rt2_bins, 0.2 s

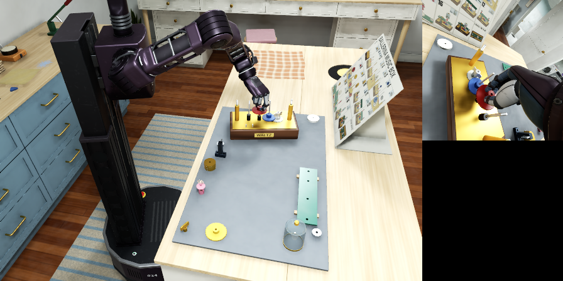R 515 -100 997, 0 0 -100, 63 -77 0, 8, tips 12 29 105, 21 47 106, 5 52 105, -9 36 47, -18 35 43. Base. Camera 302 -1131 1704, 2 77 -64, 100 -6 -5

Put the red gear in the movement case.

0 128 128 124 128 128 128 255 128 128 128 128 128 128 128 128 128 128 128 128 128 128 128 128 128 128
